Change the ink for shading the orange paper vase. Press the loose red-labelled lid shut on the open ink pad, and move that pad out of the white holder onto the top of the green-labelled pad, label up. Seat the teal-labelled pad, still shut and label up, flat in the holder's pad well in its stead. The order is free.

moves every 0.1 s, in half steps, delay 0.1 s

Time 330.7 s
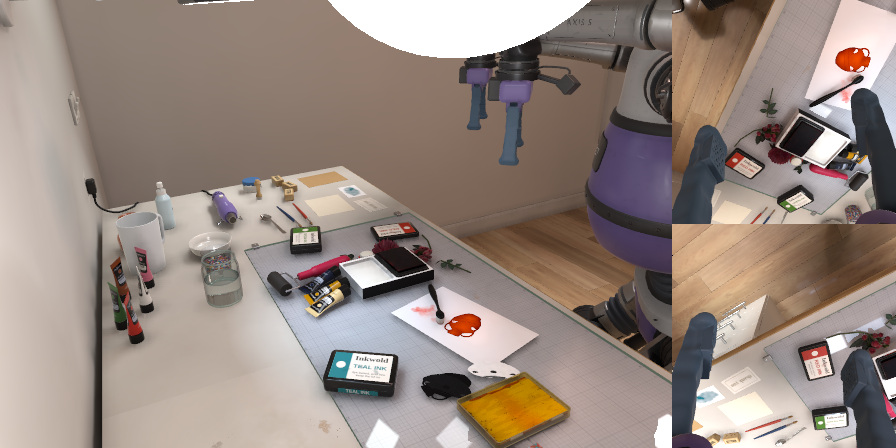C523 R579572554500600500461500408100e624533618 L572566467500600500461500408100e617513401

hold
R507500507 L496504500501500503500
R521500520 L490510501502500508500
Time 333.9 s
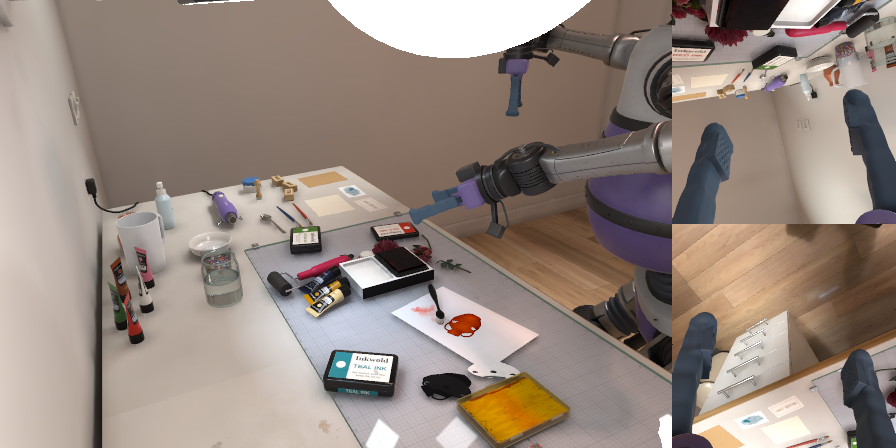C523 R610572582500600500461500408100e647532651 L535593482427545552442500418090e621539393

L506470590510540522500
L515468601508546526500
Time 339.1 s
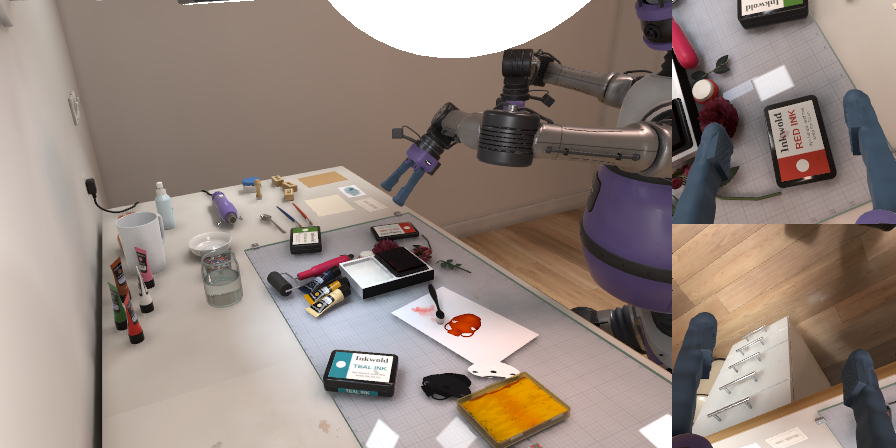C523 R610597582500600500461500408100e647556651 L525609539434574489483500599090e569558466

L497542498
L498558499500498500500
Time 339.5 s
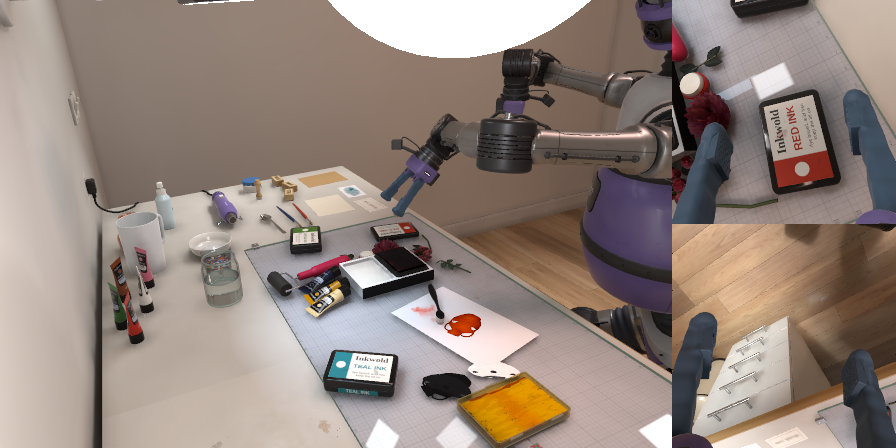C523 R610597582500600500461500408100e647556651 L525617539434574488483500598090e568562466

L500560500
L500544500
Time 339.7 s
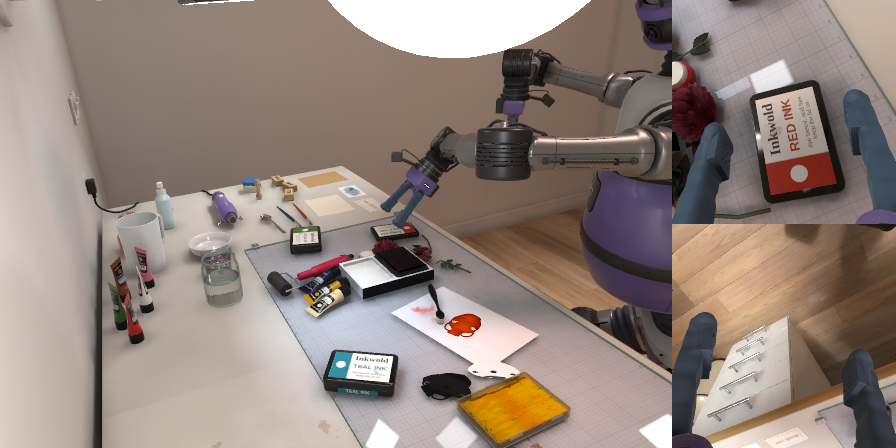C523 R610597582500600500461500408100e647556651 L525625539434574488482500598090e568566467

L500526500
L500512500
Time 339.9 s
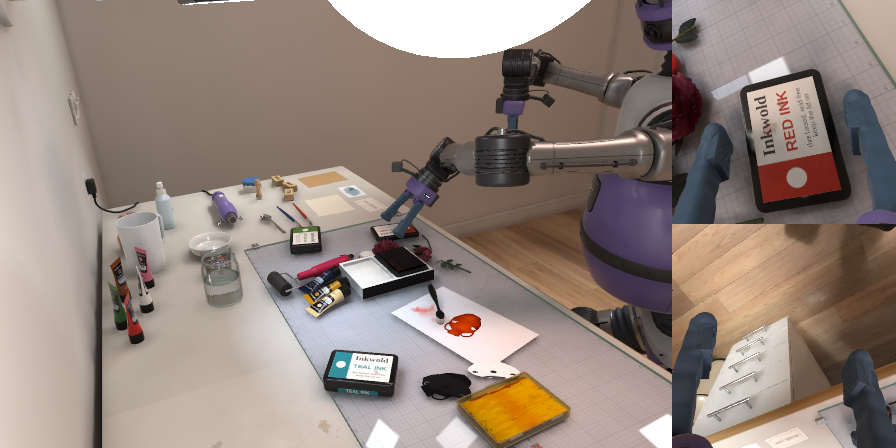C523 R610597582500600500461500408100e647556651 L525630539434574488482500598090e568569468

hold
hold
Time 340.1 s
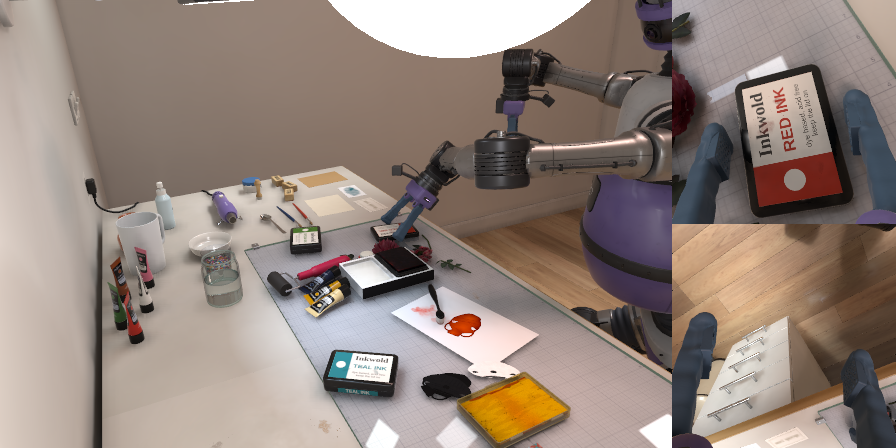C523 R610597582500600500461500408100e647556651 L525632539434574488482500598090e568570468

L500500500500500500473
hold
hold
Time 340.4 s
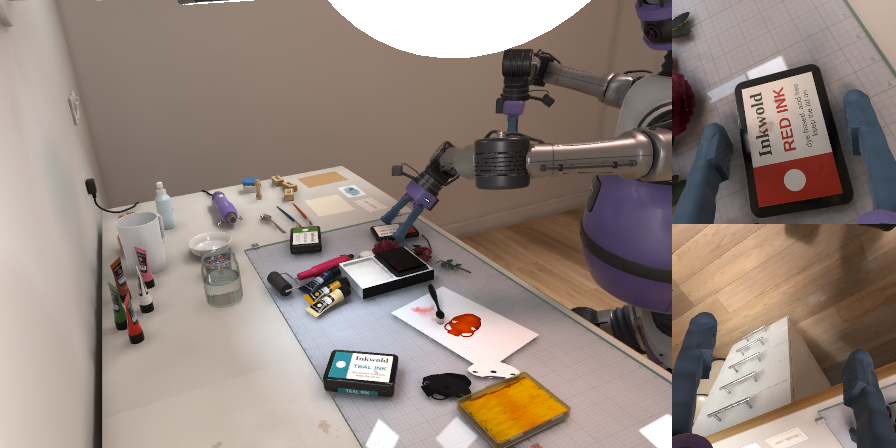C523 R610597582500600500461500408100e647556651 L525632539434574488482500598090e568570468

hold
hold
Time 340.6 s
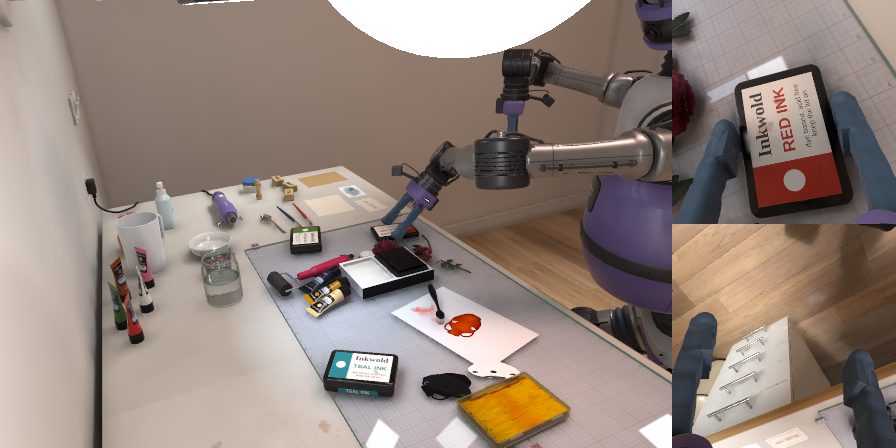C523 R610597582500600500461500408100e647556651 L525632539434574488482500598074e568570468

hold
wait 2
L500486500
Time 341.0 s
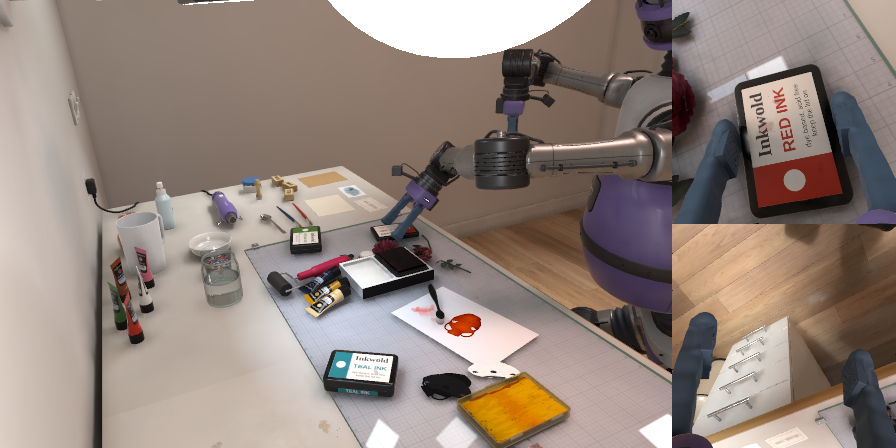C523 R610597582500600500461500408100e647557651 L525632539434574488482500598073e568570468

L500468500500504500500
L501458498500514500500
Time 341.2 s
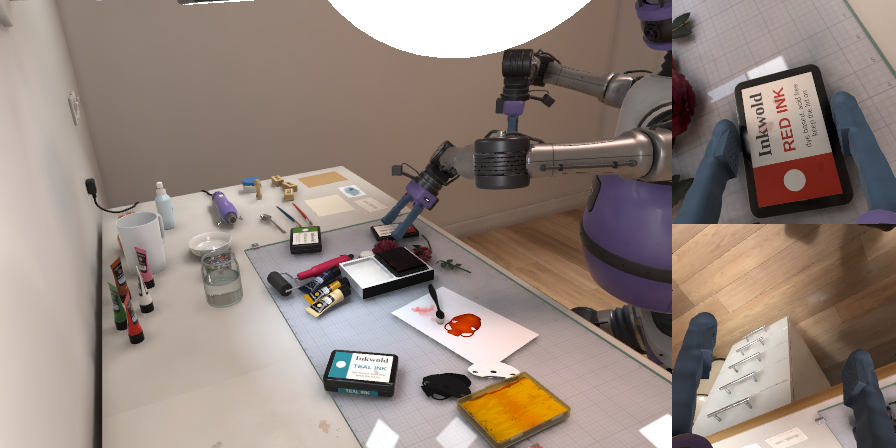C523 R610597582500600500461500408100e647557651 L525631539434574488482500598073e568569468

L500456496500524500500e504468463
L498454487500532500500
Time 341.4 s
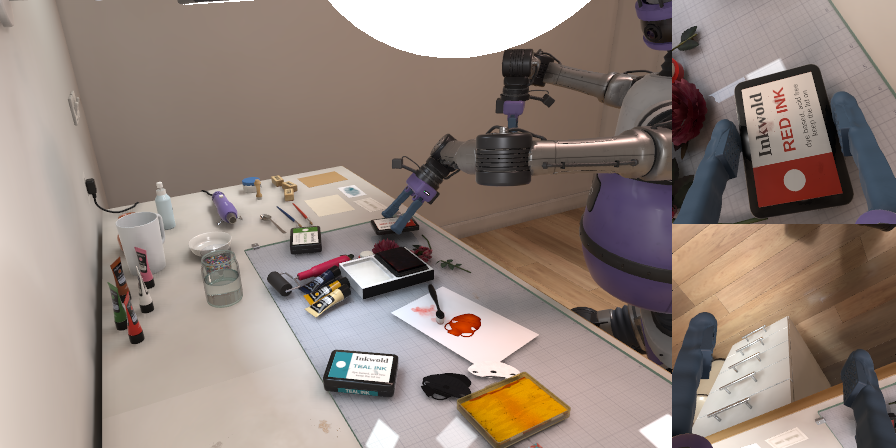C523 R610597582500600500461500408100e647557651 L525626539434574491487500599073e568567465

L497454477500536500500
L498462466500536500500
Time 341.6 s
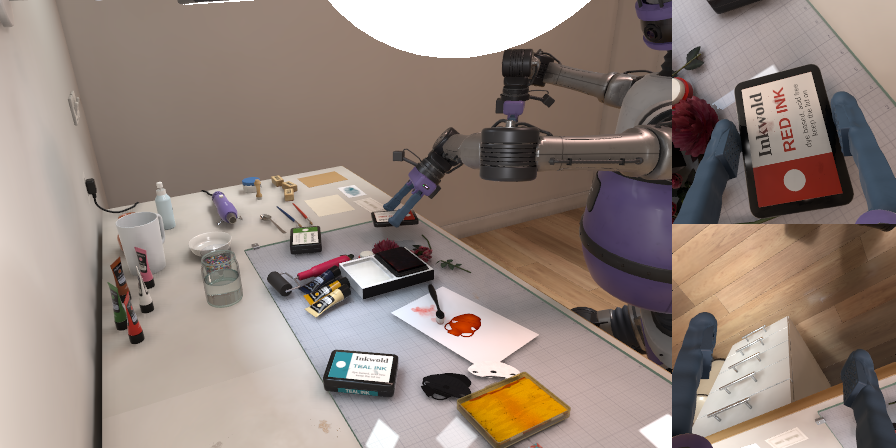C523 R610597582500600500461500408100e647556651 L525621537433574499499500600073e569563460

L498472457500536500500
L500482451500536500500
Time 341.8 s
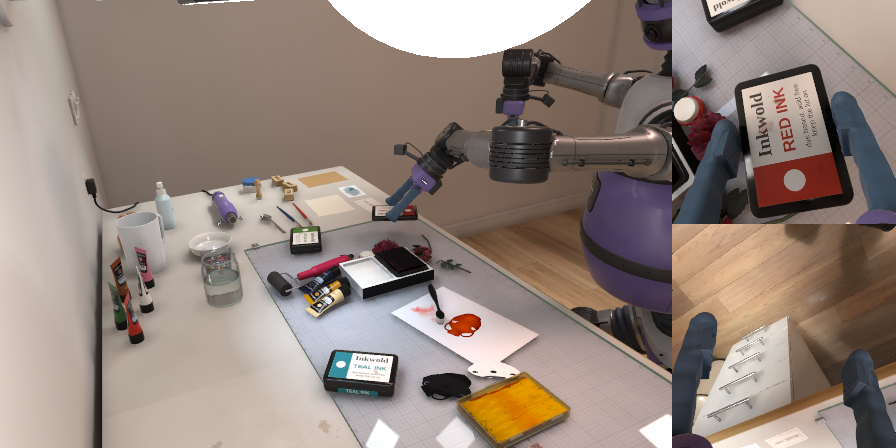C523 R610597582500600500461500408100e647557651 L524617534433574509513500599073e571561451

L499488448500536500500
L497492447500536500500
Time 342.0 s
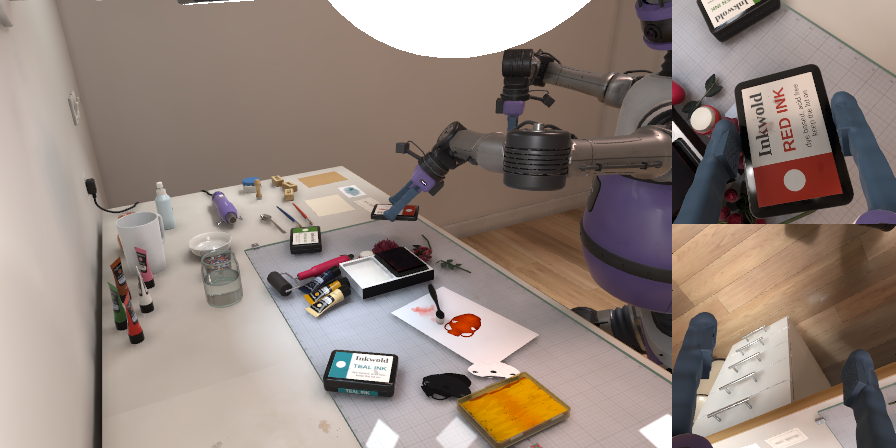C523 R610597582500600500461500408100e647557651 L524614528435574518527500596073e574561440

L499494448501536498500
L499496448500536500500
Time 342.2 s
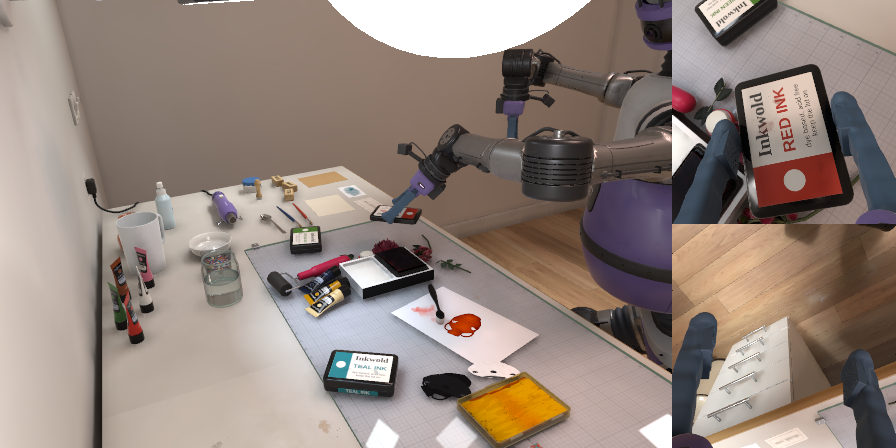C523 R610597582500600500461500408100e647557651 L524613522438574527540500592073e578562431

L499498448500538500500
L499500445498538499500
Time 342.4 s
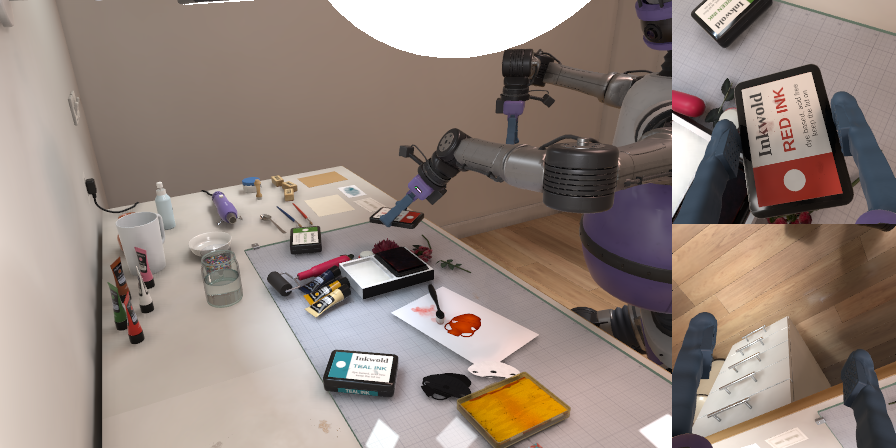C523 R610597582500600500461500408100e647557651 L524613517443574535552500585073e583563422

L499502445498536499500
L500504446500536500500
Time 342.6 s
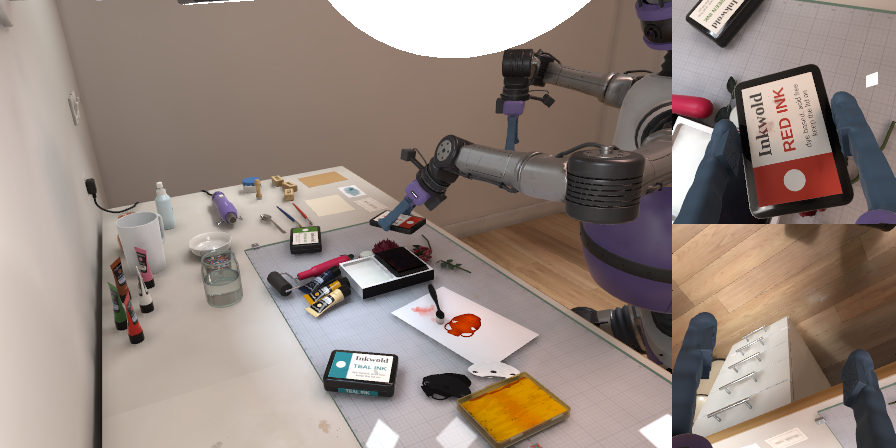C523 R610597582500600500461500408100e647557651 L524613511449574543564500577073e588564416

L500506446500538500500
L499510448500538500500
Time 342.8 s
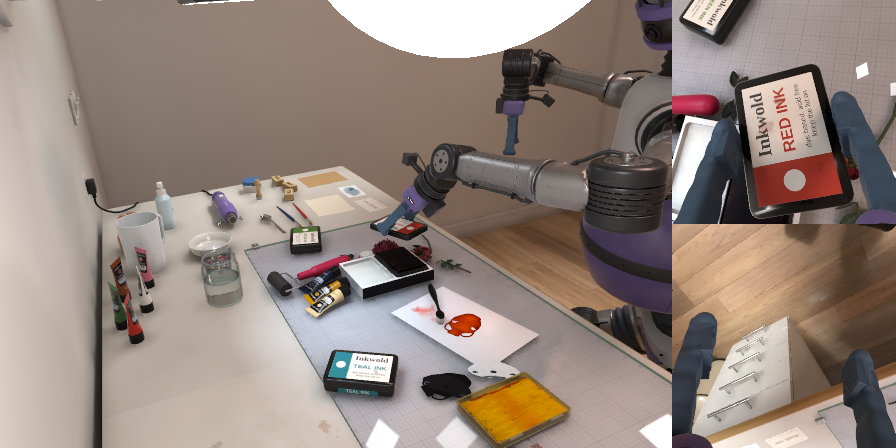C523 R610597582500600500461500408100e647557651 L524613505455574550574500568073e593565411

L500514451498536499500
L502522459497534501500
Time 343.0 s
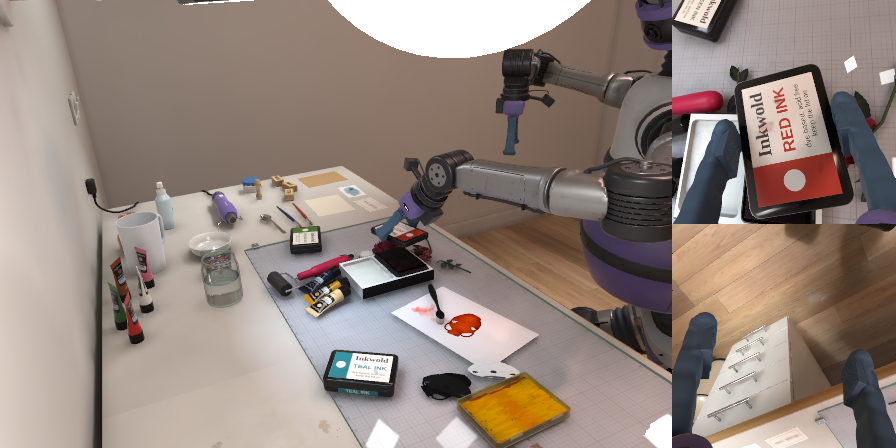C523 R610597582500600500461500408100e647557651 L524614499462574556582499557073e596567407

L502528471499530502500
L501532484500518500500
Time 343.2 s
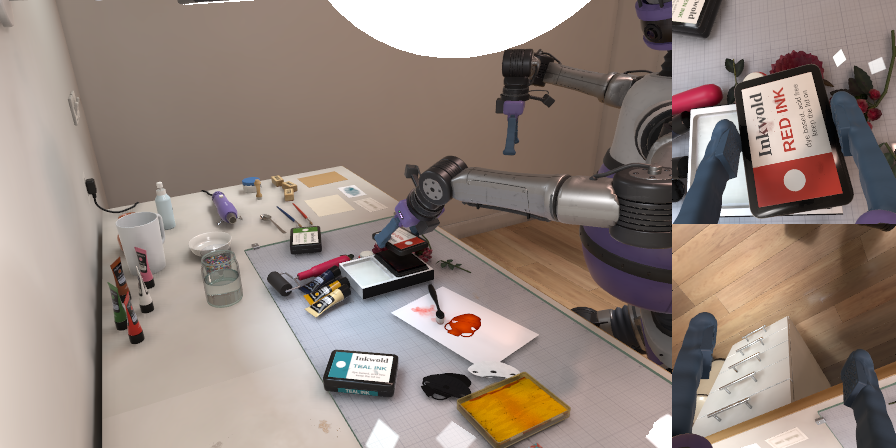C523 R610597582500600500461500408100e647557651 L524616494470574560589500546073e598568406

L501530494500508500500
L502518501
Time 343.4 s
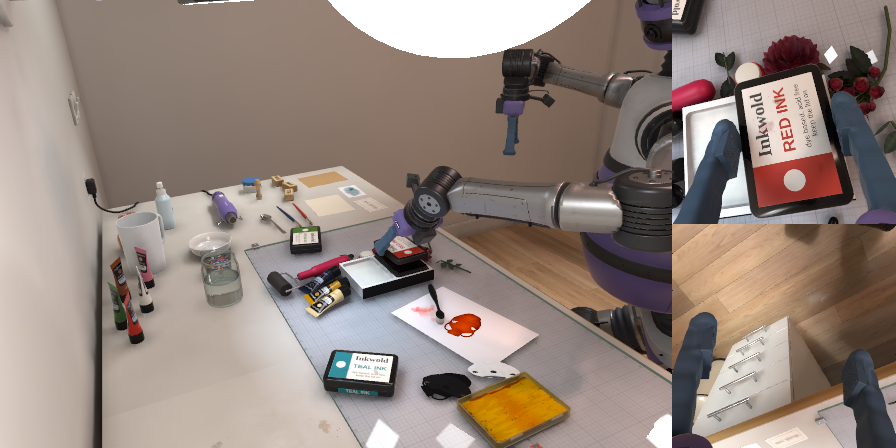C523 R610597582500600500461500408100e647557651 L524620492474574562592500539073e598569406

hold
L500500500
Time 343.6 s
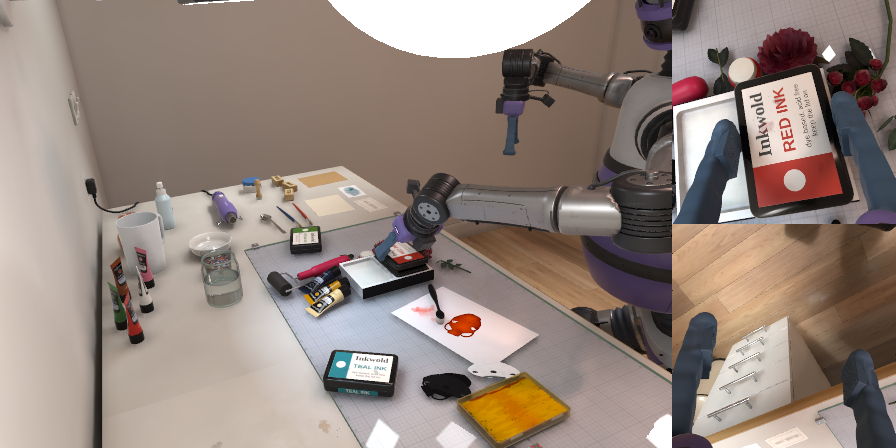C523 R610597582500600500461500408100e647557651 L524622492475574562593500537073e598570406

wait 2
L498504499
L499510497
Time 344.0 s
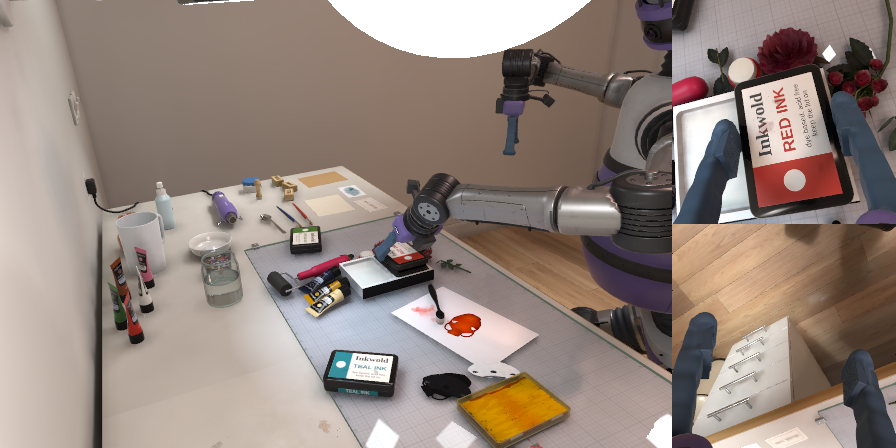C523 R610597582500600500461500408100e647556651 L524622492475574562593500538073e598569406

Re500500500 L500514500e499494502
L500512500
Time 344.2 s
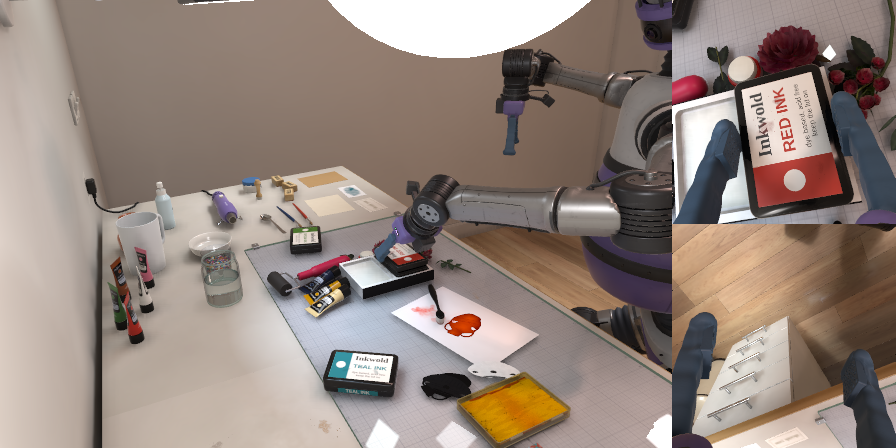C523 R610597582500600500461500408100e647556651 L524623492475574562593500538073e598570406

L499506502
L500504500
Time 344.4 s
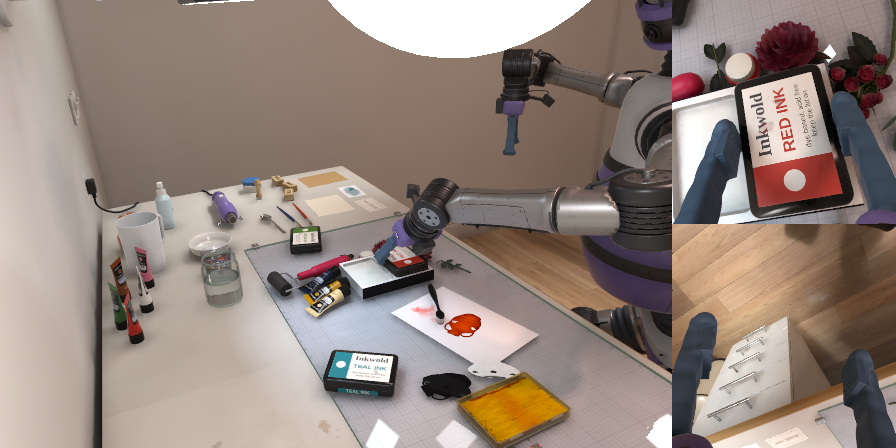C523 R610597582500600500461500408100e647557651 L524624492475574562593500538073e598569406

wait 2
L499510502
L498516503
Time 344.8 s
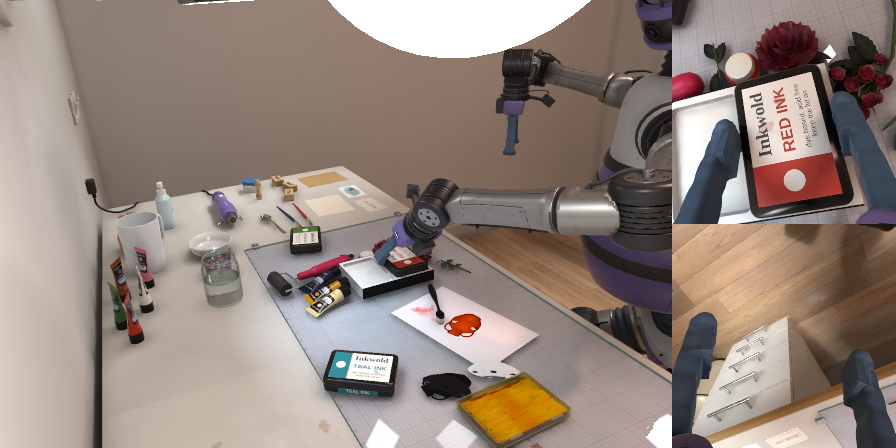C523 R611597582500600500461500408100e647556651 L524624492475574562593500538073e598569406

R498500499 L500520504
L500524504
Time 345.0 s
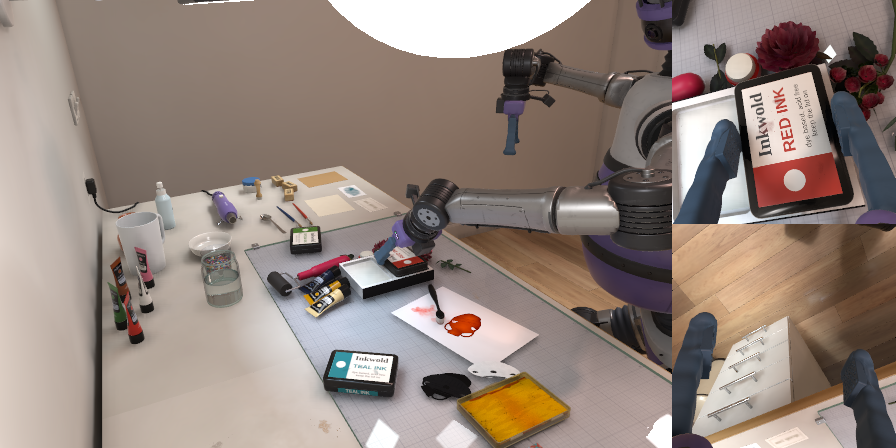C523 R611597582500600500461500408100e647556651 L524624492475574562593500538073e597569406

L500524504
hold
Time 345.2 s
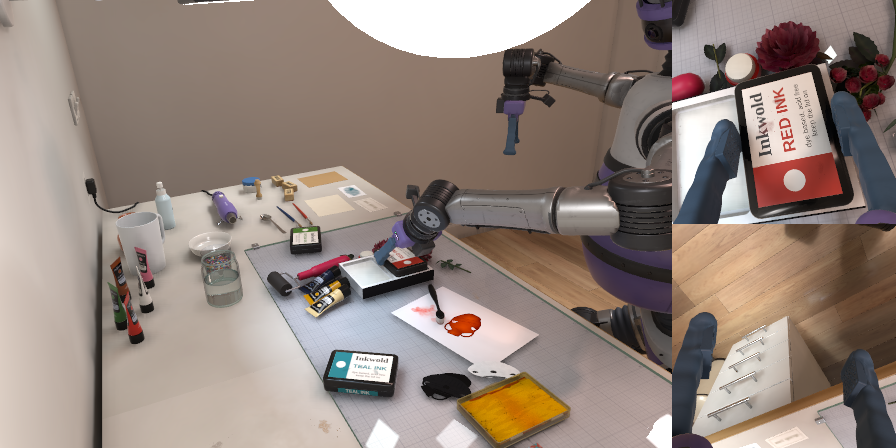C523 R611597581500600500461500408100e647556651 L524625492474574562593500538073e597569406

hold
L500510500
L501496498
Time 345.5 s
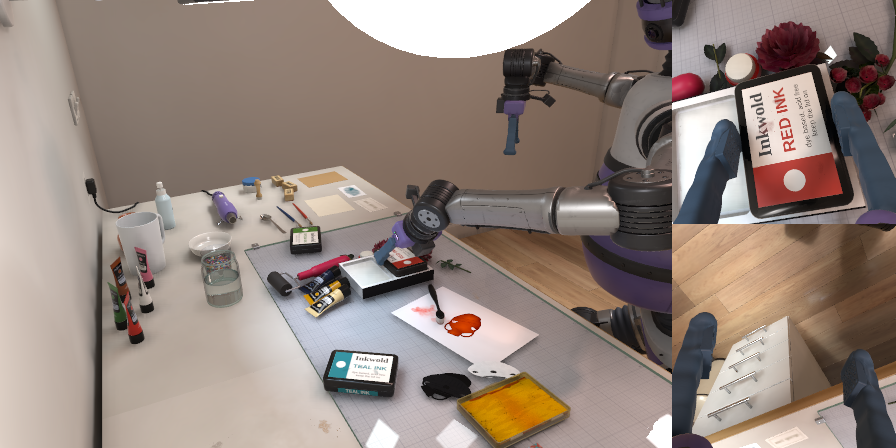C523 R611597582500600500461500408100e647556651 L524625492474574562593500538073e597569407

L501476498
L495454504500498500500
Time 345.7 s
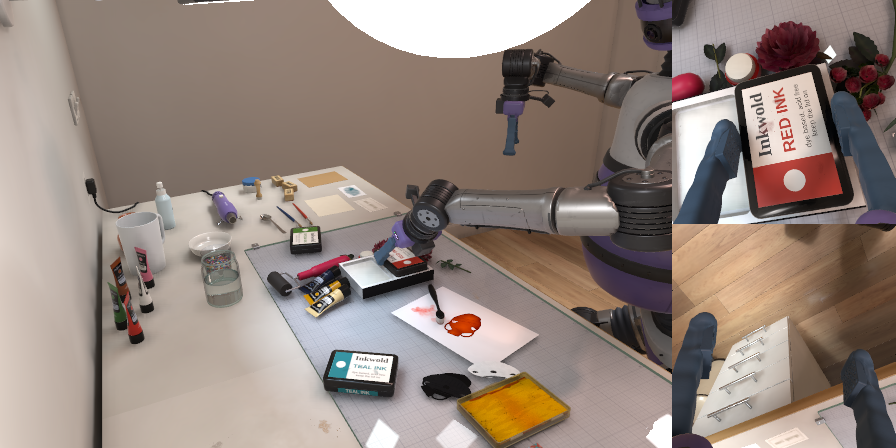C523 R610598582500600500461500408100e647557651 L524625492475574562593500538073e598569406

L472446523500492500500
L447450540500484500500
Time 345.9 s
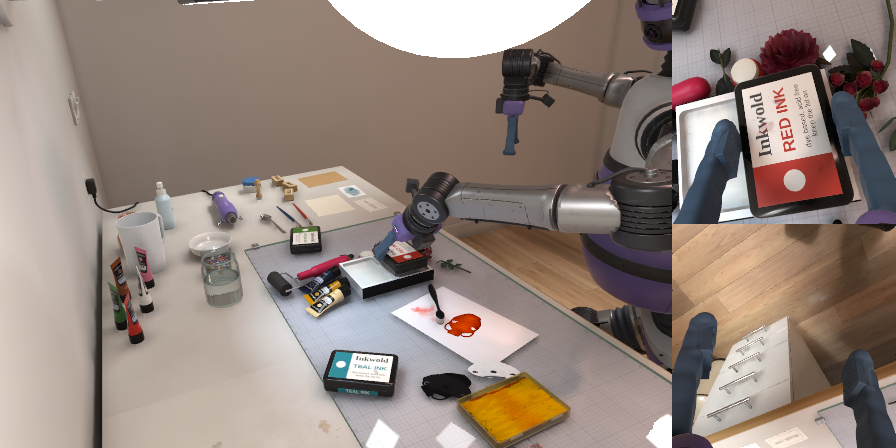C523 R610597581500600500461500408100e647556651 L523620492474574562592500538073e598568406

L428464557500482500500
L418478565499480502500e438474570
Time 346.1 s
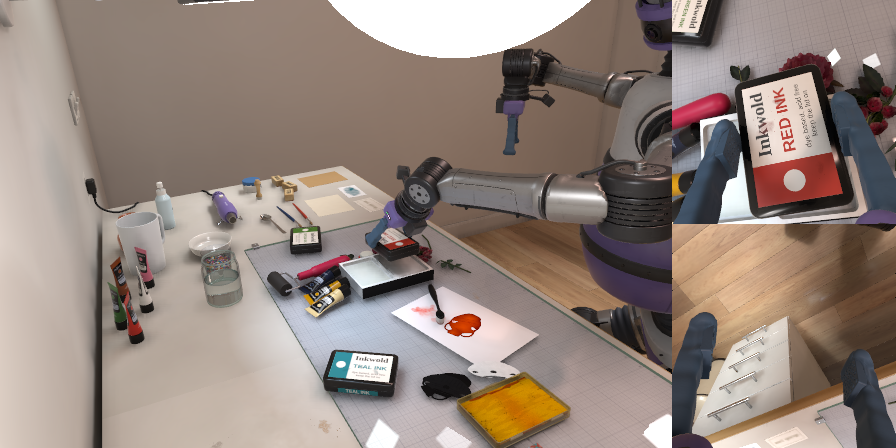C523 R610597581500600500461500408100e647556651 L518614496471574560590500543073e593567410

L414490567499480502500
L411494568499480502500
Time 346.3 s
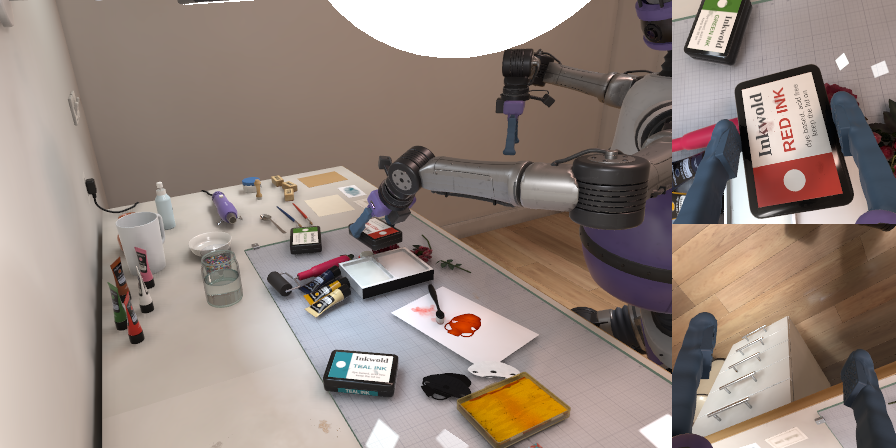C523 R610597581500600500461500408100e647556651 L509612503467575558587499549073e586564418

L413500566502480501500
L411502568502478501500
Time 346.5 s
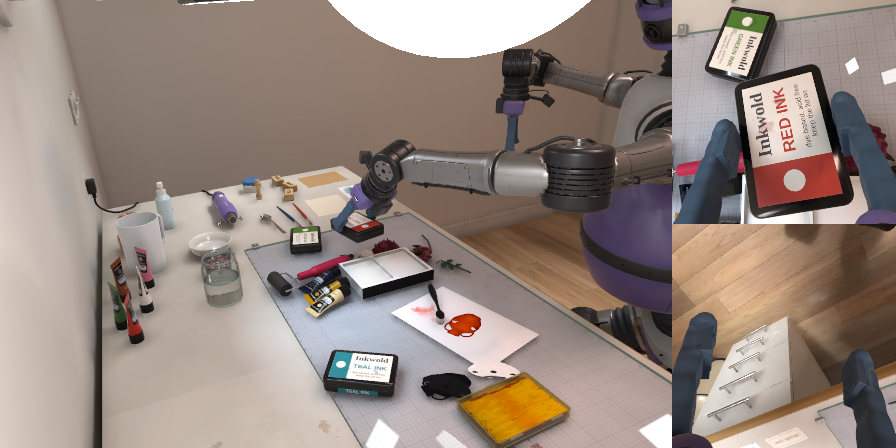C523 R610597581500600500461500408100e647556651 L499611511463575555583500556073e580563428

L414506567499478502500
L414512567499480502500
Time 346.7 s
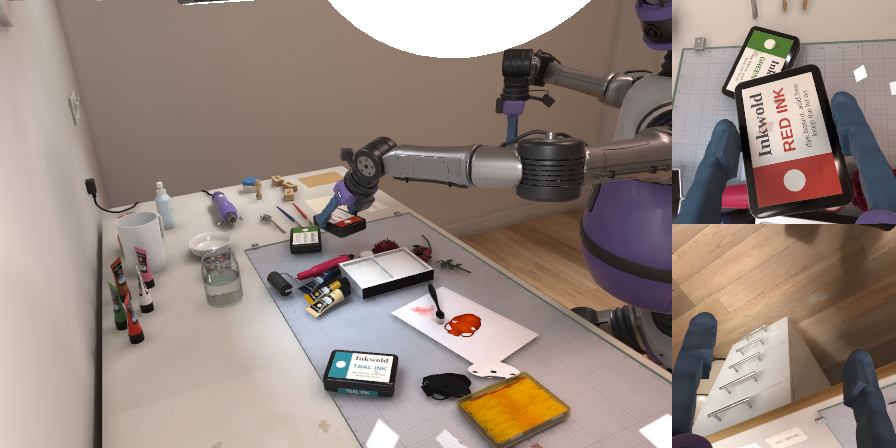C523 R610597581500600500461500408100e647556651 L490611518459575553579499562073e574563439

L421524560501480503500
L431538551501482503500
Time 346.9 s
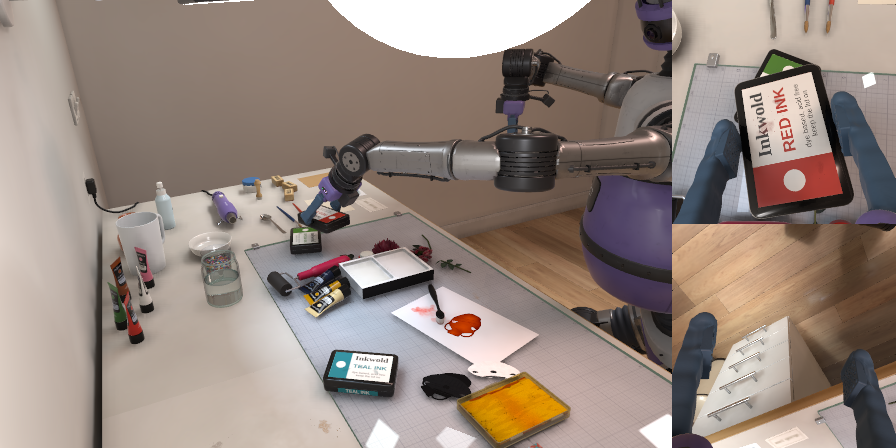C523 R610597582500600500461500408100e647556651 L480612526456575549574499567073e570564452

L458544530499488502500
L484546511499492502500
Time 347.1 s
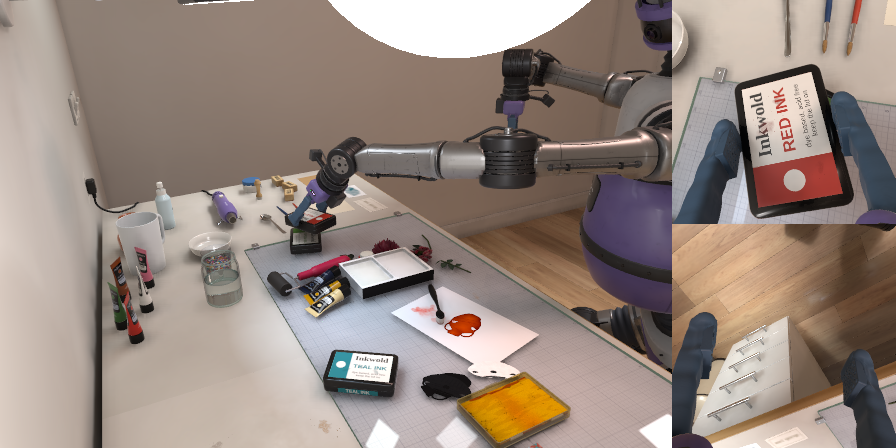C523 R610597581500600500461500408100e647556651 L473616532452574546569499572073e568568465

L494534499
L498522499
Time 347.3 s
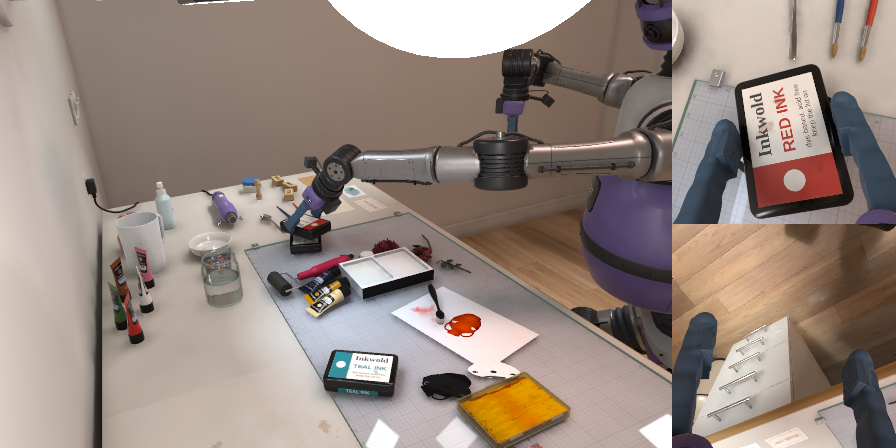C523 R610597582500600500461500408100e647556651 L471621533450575545567500574073e568571470

L500510500
hold
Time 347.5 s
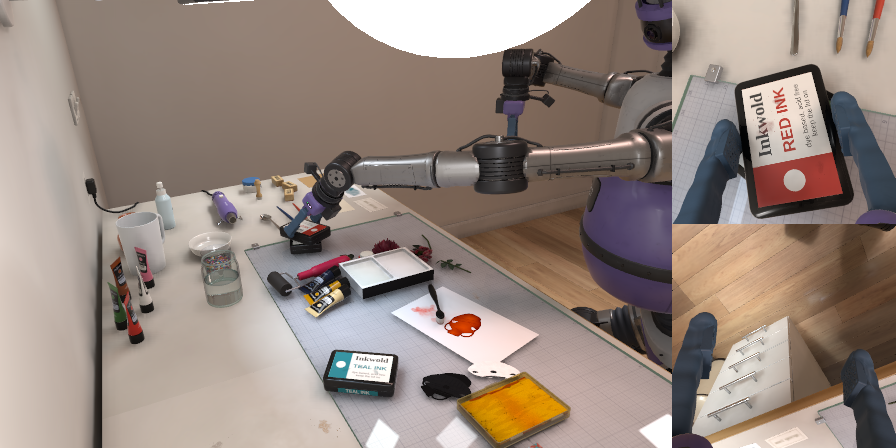C523 R610597582500600500461500408100e647556651 L470623533450574545566500575073e568572470

hold
L500506500500500500517
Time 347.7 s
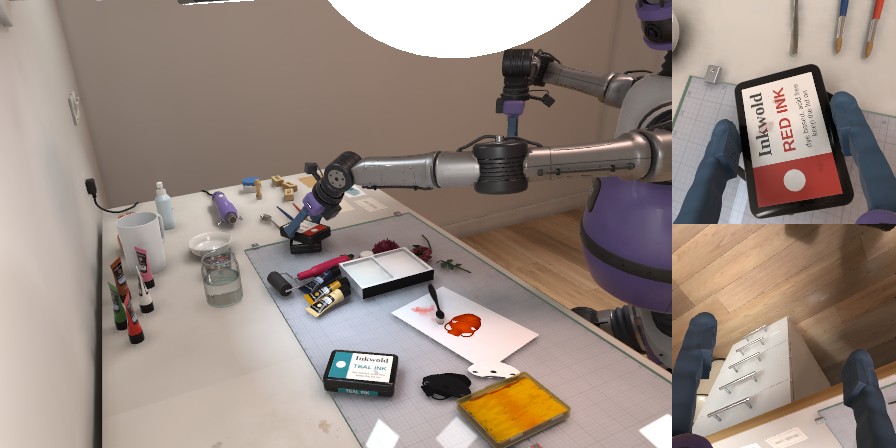C523 R610597582500600500461500408100e647556651 L471623533450574545566500575073e568572470

R500500500
hold
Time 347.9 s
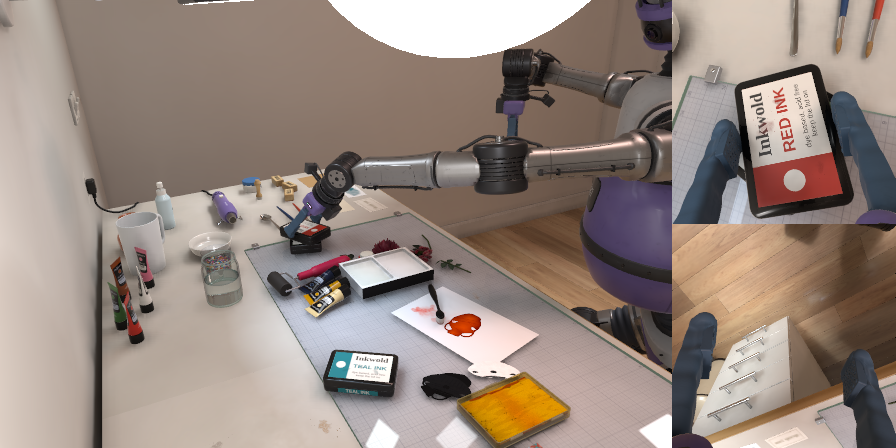C523 R610597582500600500461500408100e647556651 L471624533450574545566500575078e568572470

L500500500
L500496500
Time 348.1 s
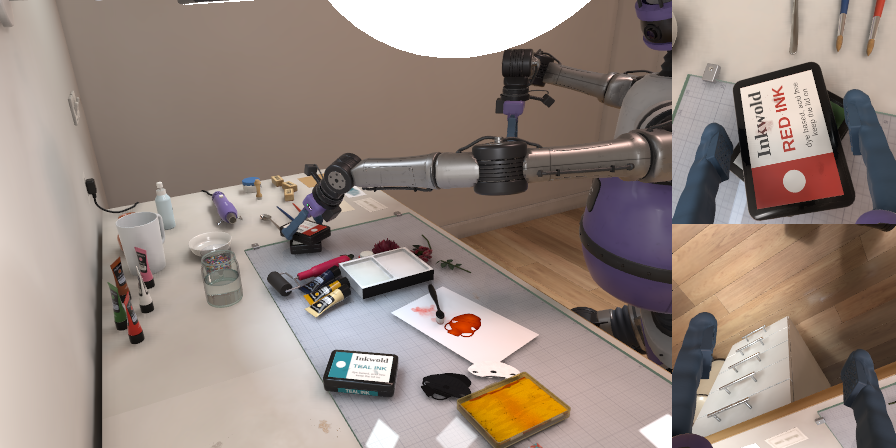C523 R610597582500600500461500408100e647557651 L471624533450574545566500575090e568573470

L499482497
L501468494498500499500
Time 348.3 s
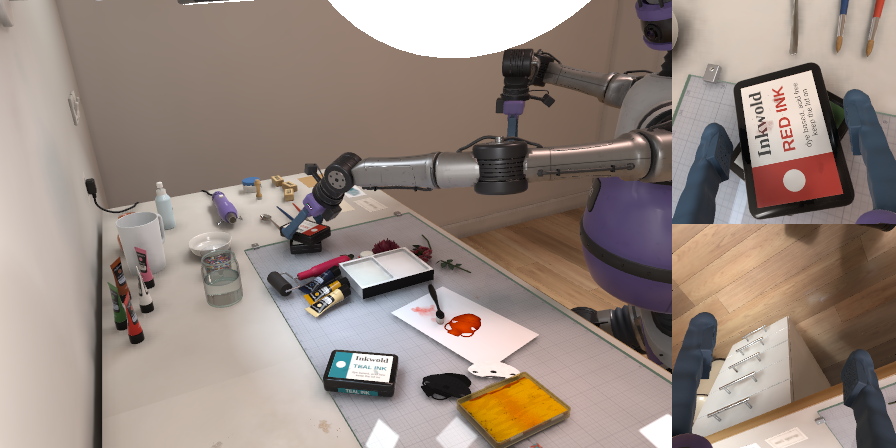C523 R610597582500600500461500408100e647556651 L471623533450574545566500575090e568572470

L507456469498496496500
L512454442496494495500
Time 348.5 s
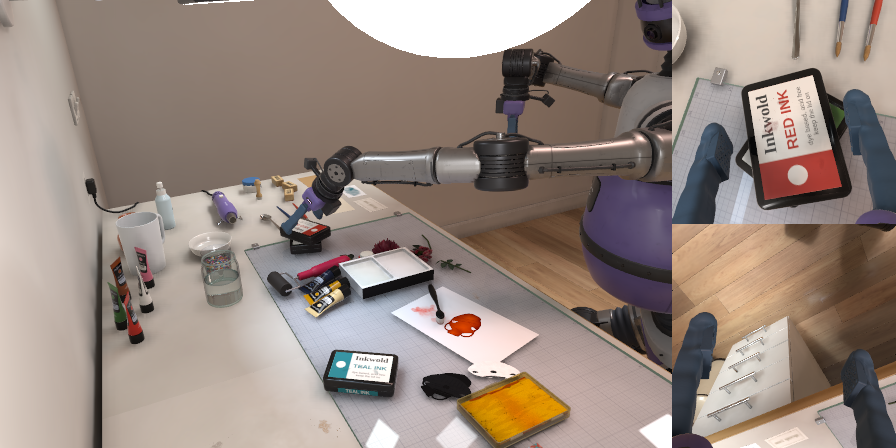C523 R610597582500600500461500408100e647556651 L471619532450575544566500575090e568570469

L518464417494492494500e511454425
L522478403494488491500
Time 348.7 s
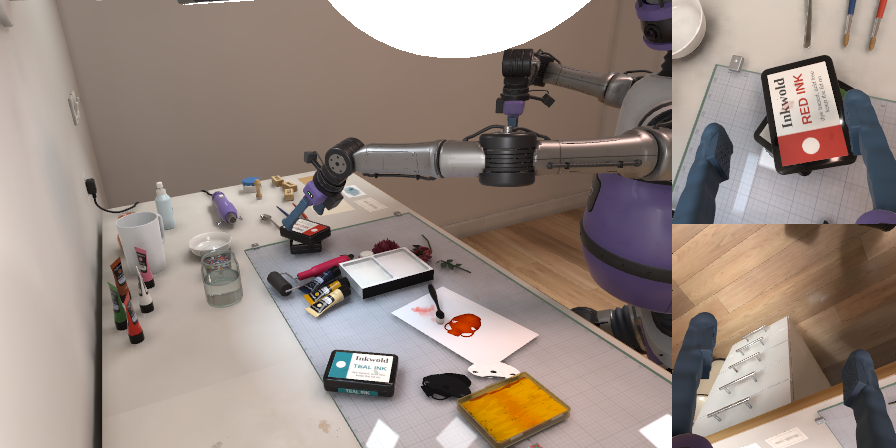C523 R610597582500600500461500408100e647556651 L472614524450576541564501577090e568566463

L522490396495488490500
L523494394495488490500
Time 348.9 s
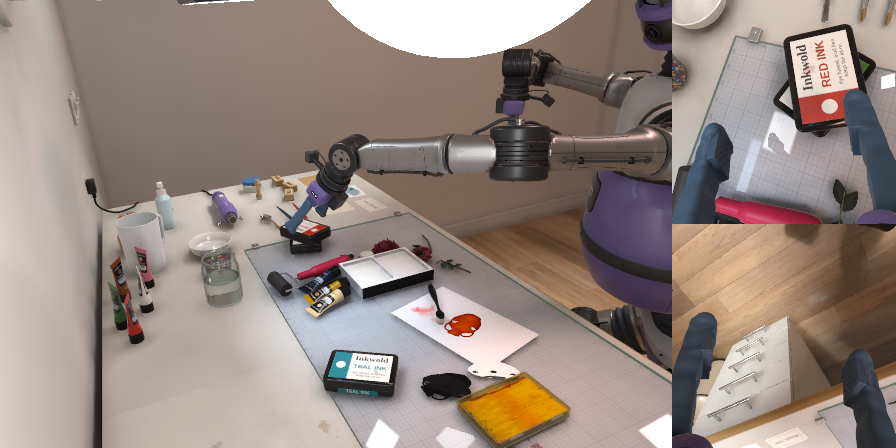C523 R610597582500600500461500408100e647557651 L475612513451579537560500580090e570561454

L523498394494488491500
L523498397494488491500
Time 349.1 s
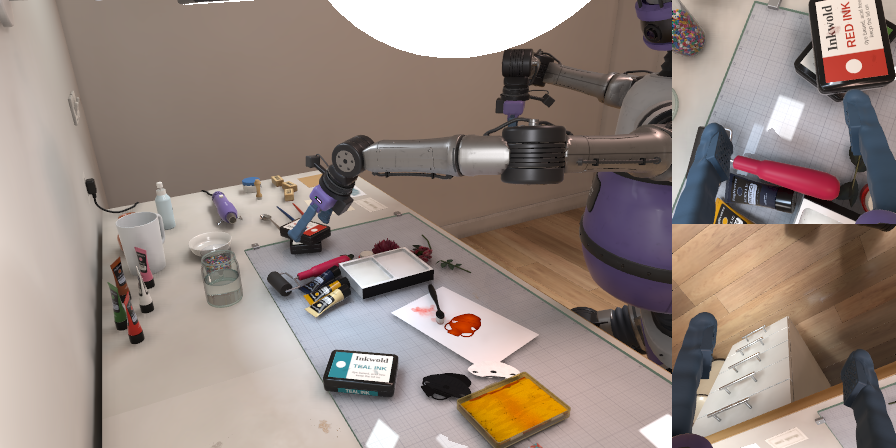C523 R610597582500600500461500408100e647557651 L477612501452581533556500583090e572560445

L523500397493488489500
L523502394493488489500
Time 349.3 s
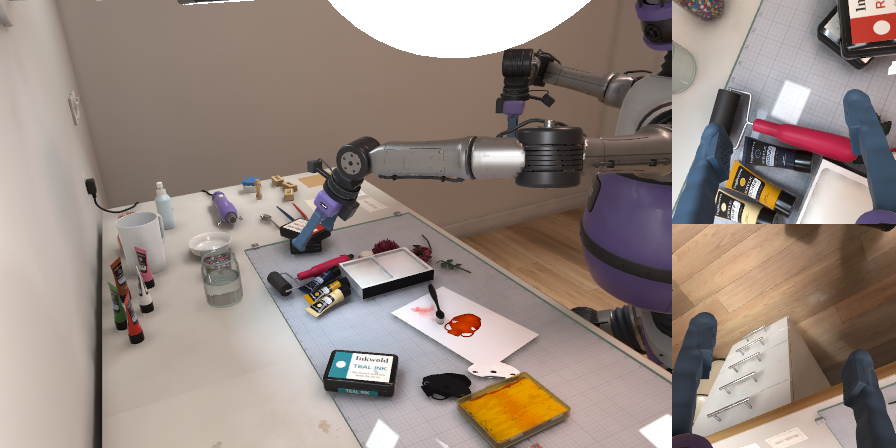C523 R610597582500600500461500408100e647557651 L480612490453583529552500585090e575559438

L523502394495488490500
L523502394495488490500
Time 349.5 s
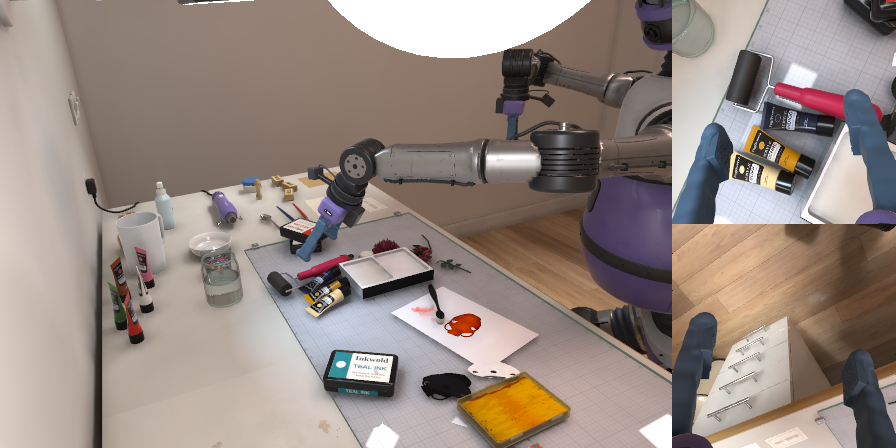C523 R610597582500600500461500408100e647557651 L482612478455586525548500588090e578558431

L522502396495488490500
L522504396495488490500
